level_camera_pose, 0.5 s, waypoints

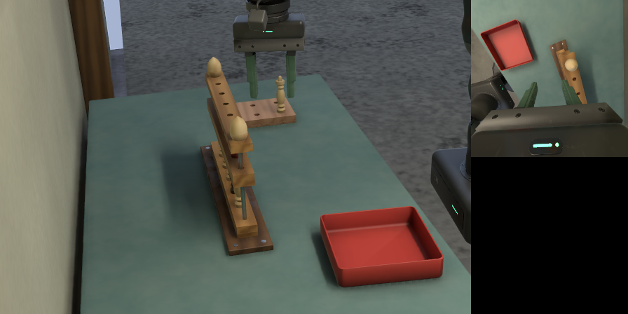R 31 466 1185, 0 100 0, -99 0 13, 50. Base. Camera 736, -3 44 90, 100 6 0
R508617546500600500401500513050 B500500500

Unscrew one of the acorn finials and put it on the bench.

R493617542500600500434500575050
